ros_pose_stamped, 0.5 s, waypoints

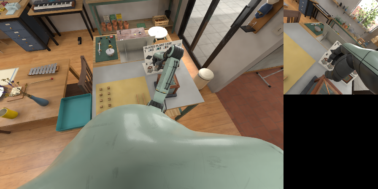R 632 -271 311, 3 0 -100, 99 13 3, 33, tips 19 30 149, 31 82 150, 8 82 150, -13 48 79. Camera 92 -15 934, 45 -11 -89, -23 -97 0
pose: {position: {x: 0.6315, y: -0.2709, z: 0.3111}, orientation: {x: 0.659, y: 0.752, z: 0.012, w: 0.011}}
gripper: {position: 0.0333}
thumb: {thumb_x: 0.0192, thumb_y: 0.0298, thumb_z: 0.1488}
index: {index_x: 0.0306, index_y: 0.0822, index_z: 0.1500}
middle: {middle_x: 0.0078, middle_y: 0.0822, middle_z: 0.1498}
ring: {ring_x: -0.0133, ring_y: 0.0481, ring_z: 0.0795}

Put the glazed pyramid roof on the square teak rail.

pose: {position: {x: 0.6670, y: -0.1828, z: 0.3111}, orientation: {x: 0.599, y: 0.800, z: 0.016, w: 0.006}}
gripper: {position: 0.0336}
thumb: {thumb_x: 0.0194, thumb_y: 0.0304, thumb_z: 0.1488}
index: {index_x: 0.0309, index_y: 0.0830, index_z: 0.1500}
middle: {middle_x: 0.0077, middle_y: 0.0829, middle_z: 0.1498}
ring: {ring_x: -0.0133, ring_y: 0.0481, ring_z: 0.0789}
